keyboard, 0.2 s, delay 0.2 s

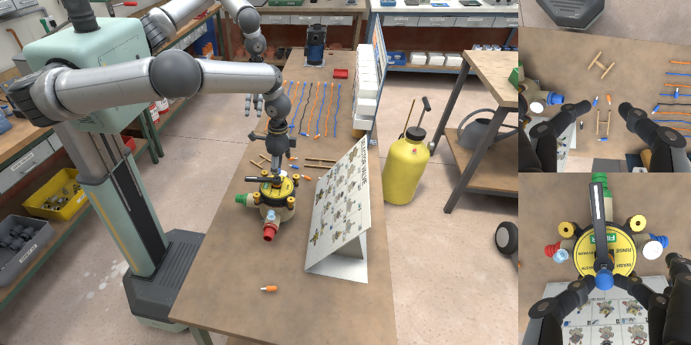R 30 635 748, -1 100 -1, 25 1 97, 18, tips 0 -19 144, 23 80 145, 0 16 145, -23 84 143. L -28 564 1073, 0 100 0, 21 0 98, 33, tips 0 26 145, 23 -102 129, 0 -24 147, -23 -102 129. Base. Camera 857, -3 65 76, 100 5 0

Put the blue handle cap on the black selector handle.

R> x15 L> x1
